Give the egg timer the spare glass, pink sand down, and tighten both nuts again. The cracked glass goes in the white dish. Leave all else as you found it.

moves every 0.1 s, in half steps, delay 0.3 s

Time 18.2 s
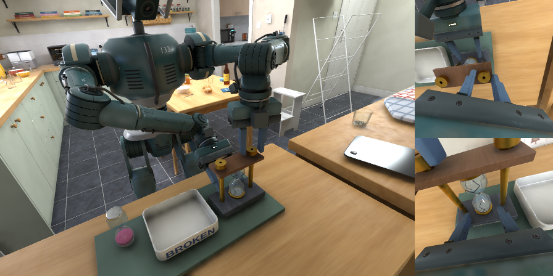C529 R510598355542554427413501450060e428537360 L522572357500600500600500493035e552521425

L502502498500620500500
L502502498500620500500
L500500498500622500500
L500500498500622502500
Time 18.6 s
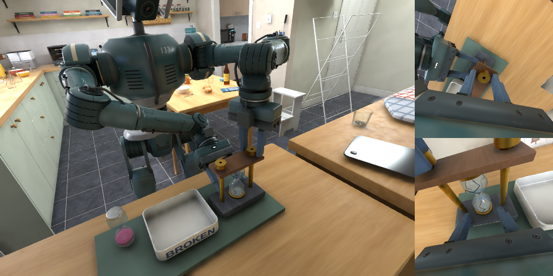C529 R510598355542554427413501450060e428537360 L522572357500600500558500419035e552522425

L500500500500622502500
L500502500500618500500
L500502498498620500500
L500502498500620500500e498496498
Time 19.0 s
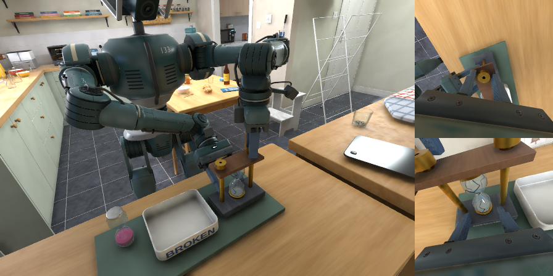C529 R510598355542554427413501450060e428537360 L522572357499600500484500401035e552523425

L502502498500622500500
L502500498500622502500
L502502500500620502500
L500502500500592500487
